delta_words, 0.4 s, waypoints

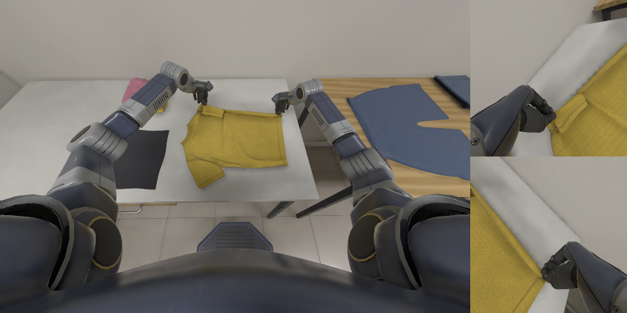R 214 563 575, 0 100 1, -21 -1 98, 0, tips 15 42 124, 22 48 125, 6 50 126, -13 47 122, -27 49 109. L -146 516 587, 0 100 1, -30 1 -95, 0, tips 12 -47 122, 21 -46 124, 4 -54 127, -13 -47 121, -28 -49 110. Base. Head 0 60. Camera 1413, 0 87 50, 100 0 0

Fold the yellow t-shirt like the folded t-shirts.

R left 1 near 16 tipnear 1 open 1t505535481i496481490m499489494l500500500 L right 1 up 7 near 43 tipnear 6 tipleft 2t508471484i498516491m501514492r500499501l500499500 E500499
